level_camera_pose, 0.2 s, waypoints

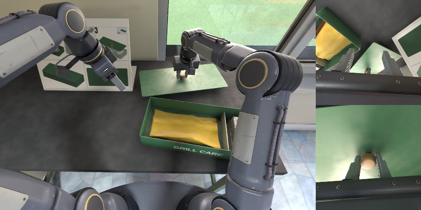R 120 504 586, -4 97 24, -99 0 -16, 30. L -138 354 383, 28 94 19, -57 0 82, 59. Base. Head 0 52. Camera 1377, 0 78 62, 100 0 0
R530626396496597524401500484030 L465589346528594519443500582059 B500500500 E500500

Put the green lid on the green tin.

R530613391496597524402500482000 L465588346 E502500
